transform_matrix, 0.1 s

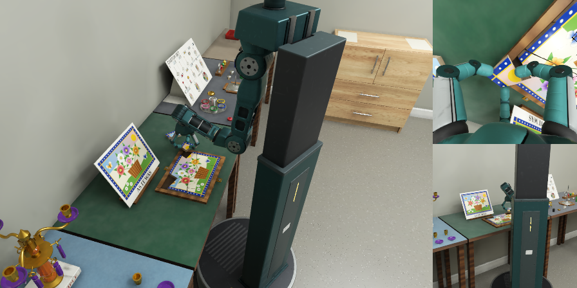R 396 55 42, 0 -1 -100, -65 76 -1, 43, tips 0 -31 137, 24 14 136, -26 15 136. Base. Camera -512 751 952, 56 -55 -62, -69 -72 2
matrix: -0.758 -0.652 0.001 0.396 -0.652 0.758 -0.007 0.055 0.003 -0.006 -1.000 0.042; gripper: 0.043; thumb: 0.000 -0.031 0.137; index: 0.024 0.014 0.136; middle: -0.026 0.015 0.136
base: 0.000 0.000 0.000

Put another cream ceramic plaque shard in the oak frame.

matrix: -0.647 -0.763 0.004 0.383 -0.763 0.647 0.002 0.071 -0.004 -0.002 -1.000 0.038; gripper: 0.028; thumb: 0.000 -0.021 0.132; index: 0.016 0.010 0.133; middle: -0.014 0.006 0.129
